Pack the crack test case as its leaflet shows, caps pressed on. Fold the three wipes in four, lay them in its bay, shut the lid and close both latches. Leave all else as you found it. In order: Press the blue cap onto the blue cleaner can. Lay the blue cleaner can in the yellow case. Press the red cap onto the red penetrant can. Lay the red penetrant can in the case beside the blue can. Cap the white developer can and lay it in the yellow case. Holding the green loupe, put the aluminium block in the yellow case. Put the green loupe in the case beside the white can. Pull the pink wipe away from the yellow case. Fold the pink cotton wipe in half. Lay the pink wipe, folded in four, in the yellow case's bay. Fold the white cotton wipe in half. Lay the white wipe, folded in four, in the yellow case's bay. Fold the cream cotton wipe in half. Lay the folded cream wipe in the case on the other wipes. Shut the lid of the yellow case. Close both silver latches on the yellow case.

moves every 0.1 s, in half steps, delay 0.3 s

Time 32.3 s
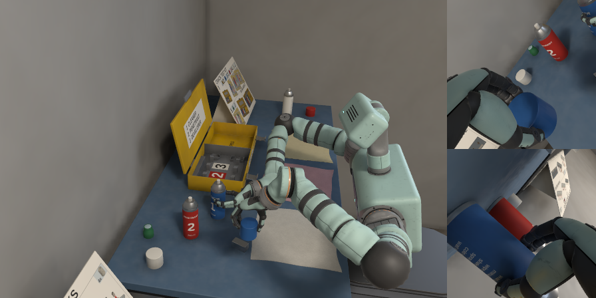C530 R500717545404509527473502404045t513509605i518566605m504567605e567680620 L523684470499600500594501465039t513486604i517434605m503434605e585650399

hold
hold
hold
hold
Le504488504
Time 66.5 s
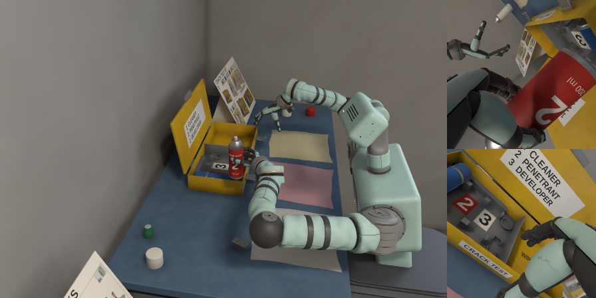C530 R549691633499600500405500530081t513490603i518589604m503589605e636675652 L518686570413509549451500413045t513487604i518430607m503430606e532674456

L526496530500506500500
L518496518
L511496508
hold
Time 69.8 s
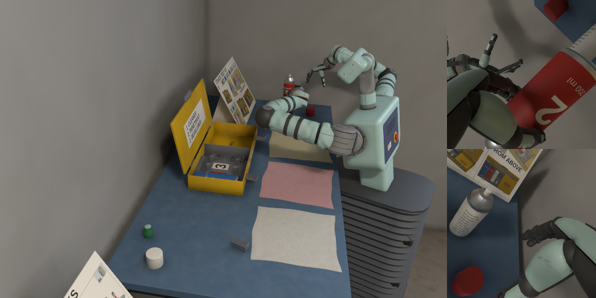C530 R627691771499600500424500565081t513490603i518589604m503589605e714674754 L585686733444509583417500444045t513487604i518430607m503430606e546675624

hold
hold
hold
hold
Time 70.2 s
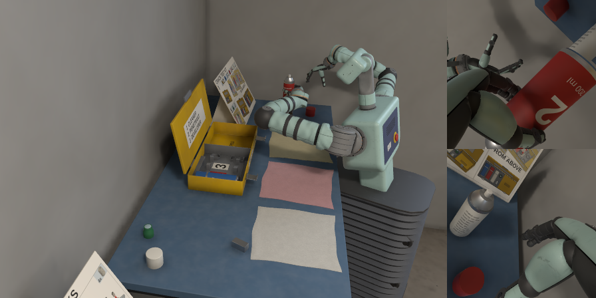C530 R626691770499600500424500565081t513490603i518589604m503589605e714675754 L585686732444509583417500444045t513487604i518430607m503430606e546675625

R500502496 L500502496t500471492i499511500m501521494
R501510497 L501512497
R502524499 L500528500501500502500
R499536498 L497542499
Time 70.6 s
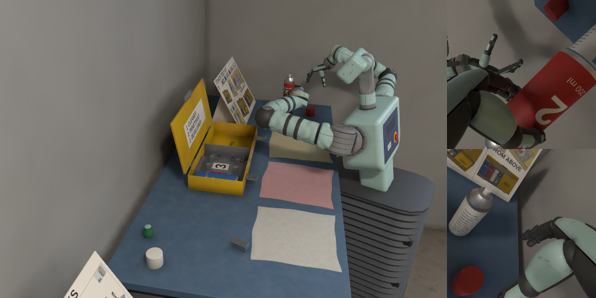C530 R626691770499600500424500565081t513490603i518589604m503589605e714675754 L585686732444509583417500444045t513487604i518430607m503430606e546676625

R496550497 L496556500504500503500
R497558499 L496564500
R497562499 L497562499504500503500
R497560499 L499554498
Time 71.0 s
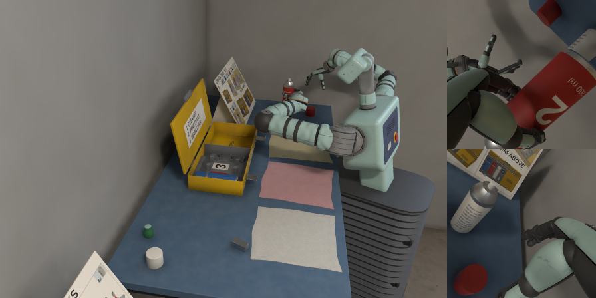C530 R626698771499600500424500565081t513490603i518589604m503589605e714680754 L584694733444507583417499444045t513488604i517430608m504430606e546685625

R499556498502500499500e500534500 L499544498
R499552498e500536500 L499532498501500502500
R499546498e502534499 L498524496
R501542497e499532498 L500520496
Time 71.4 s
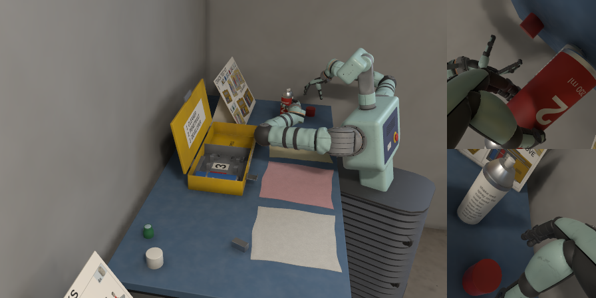C530 R625713771500600500424500565081t513490603i518589604m503589605e715688754 L583708733444505583417499444045t513488604i517430608m504430606e547698624

R501536497 L501514497
R501534497 L501512497
R501528497 L501510497e503506501
R503520496 L501506497e503502501
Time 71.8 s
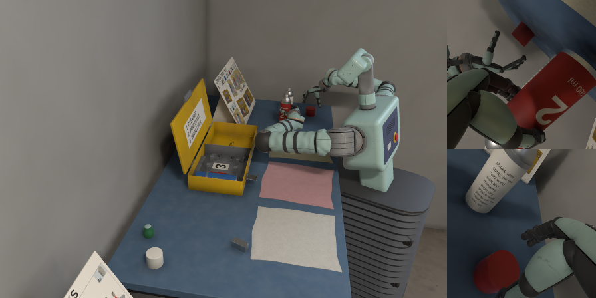C530 R624724772500600500424500565081t513490603i518589604m503589605e716694753 L583714733444504583417499444045t513488604i517430608m504430606e548703623

R503512496 L501502497
R501506497 L501500497
hold
hold
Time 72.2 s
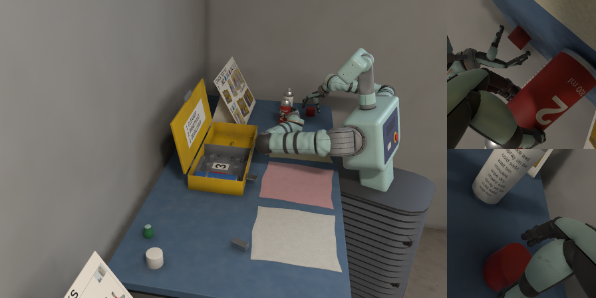C530 R624730772500600500424500565081t513490603i518589604m503589605e716698753 L583717733444504583417499444045t513488604i517430608m504430606e549704623

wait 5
Rt500504501i500495501m500495500
hold
Rt500504501i500495501
Rt500507500i500495500m500495500
Rt500506500i500495500m500495500
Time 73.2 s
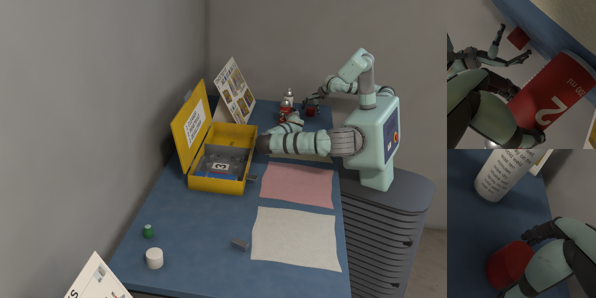C530 R624731772500600500424500565081t513491604i518586605m503587605e716698753 L583717734444504583417499444045t513488604i517430608m504430606e549704623

Rt500505500m500495500
Rt500505500i500496500m500495500
Rt500506500i500496500m500495500
Ri500495500m500495500
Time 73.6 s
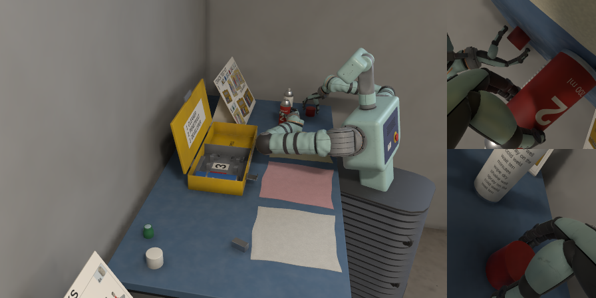C530 R624731772500600500424500565068t513499604i518579605m503581605e716698753 L583717734444504583417499444045t513488604i517430608m504430606e549704623

R499496498t500505500i500496500m500495500
Rt500505500i500495500m500495500
Rt500505500i500495500m500495500
Rt500505500i500495500m500495500 Lt502471492
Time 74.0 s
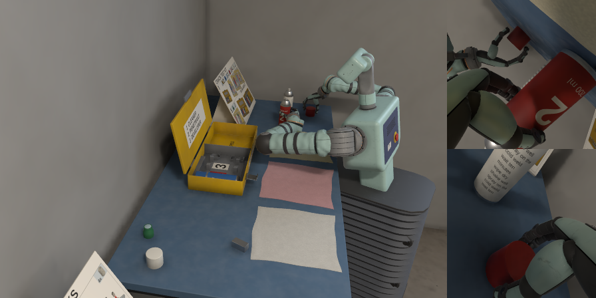C530 R624731772500600500424500565057t513505604i518574605m503575605e716698753 L583717734444504583417499444045t513488604i517430608m504430606e549704623

Rt500504500i500495500m500495500
Rt500499500i499500500m500495500
Rt500501500i500499500m500499500
Rt500507500i500497500
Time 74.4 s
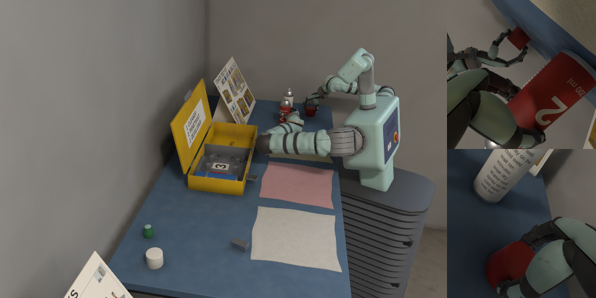C530 R624731772500600500424500565048t513509604i518569605m504569605e716698753 L583717733444504583417499444045t513488604i517430608m504430606e549704623

Rt500514499i500493499m500498499
Rt501515498i500491499m500496499
Rm500495499
Rt501514498i499490499m500493499
hold
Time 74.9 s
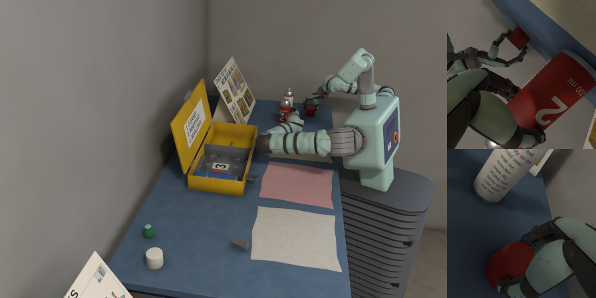C530 R624731772500600500424500565045t513511605i518568605m503569605e716698753 L583717734444504583417499444045t513488604i517430608m504430606e549704623

hold
R503490496
R503480496
R500468496
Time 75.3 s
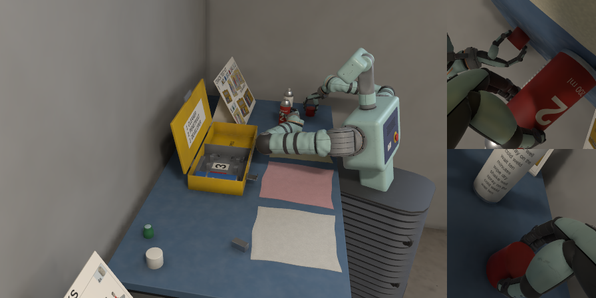C530 R624731772500600500424500565043t513512604i517567605m503567605e716698753 L583717734444504583417499444045t513488604i517430608m504430606e549704623

R498456492
R496442487500498500500
R494430483e485456510
R488430475500496500500
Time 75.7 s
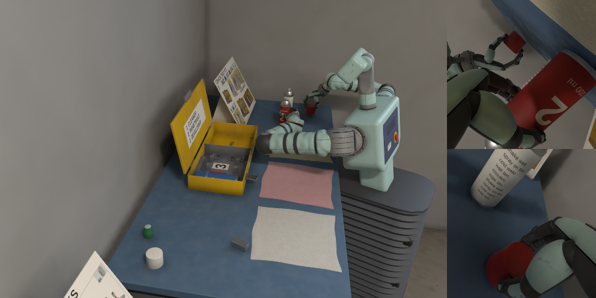C530 R624725771500600500424500565043t513512604i517567605m503567605e715694754 L583717734444504583417499444045t513488604i517430608m504430606e549704623

R482434469500494500500
R477438462500494500500
R472440458500492500500
R473440455498492501500e474426497
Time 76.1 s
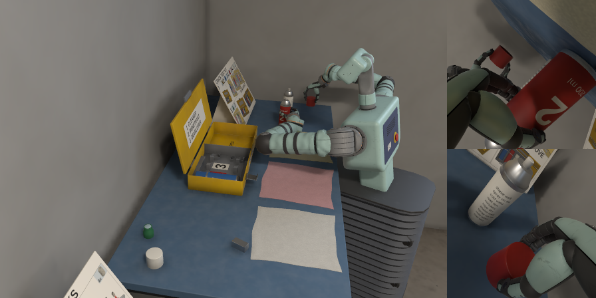C530 R621711766500600501422500563043t513512604i517567605m503567605e712682755 L583717734444504583417499444045t513488604i517430608m504430606e549704623

R474440457498492501500e465476511
R472442458498492501500
R469446455498492501500t499513498i500491499m501495499
R463452456500490500500
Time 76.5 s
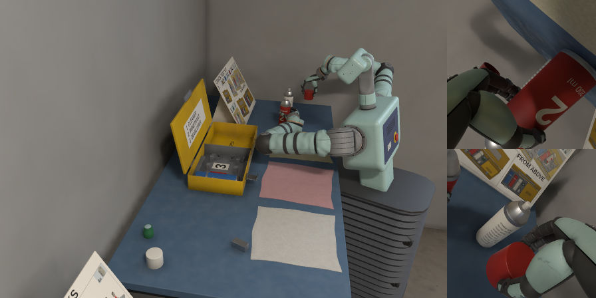C530 R615698757500600500419500558043t513512604i517567605m503567605e706668756 L583717733444504583417499444045t513488604i517430608m504430606e549704623

R458458456500490500500
R450466458501490502500
R444474459501490502500
R442482460500492500500
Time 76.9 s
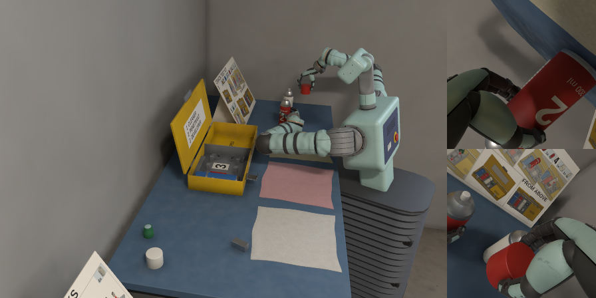C530 R607688749501600500415501553043t512512604i518567605m504567605e691672761 L583717733444504583417499444045t513488604i517430608m504430606e549704623

R440488460500492500500
R444492463501492502500
R453498468499492503500e437514494
R463504474499494503500t502514498m500495499e451522495
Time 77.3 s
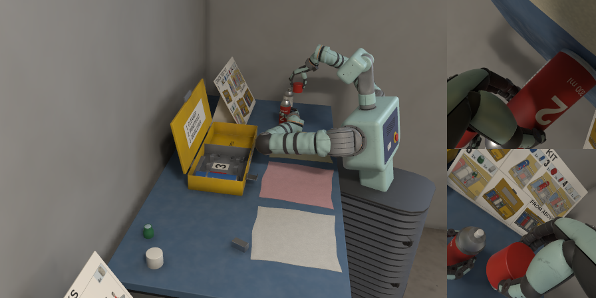C530 R594685740501600500412501547043t512512604i518567605m504567605e672672762 L583717733444504583417499444045t513488604i517430608m504430606e549704623

R473512482
R483516488
R489516492
R495516494500498500500
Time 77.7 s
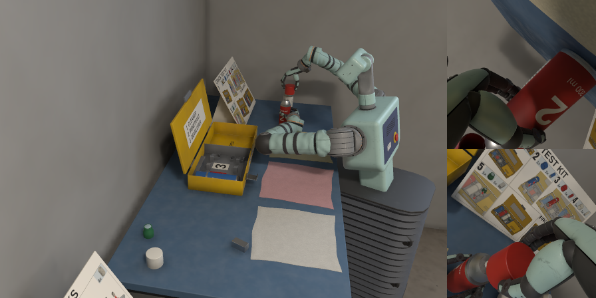C530 R585686735500600500410500543043t513512604i518567605m504567605e662675761 L583717733444504583417499444045t513488604i517430608m504430606e549704623

R499516494
R500516496
R501514497
R501510497
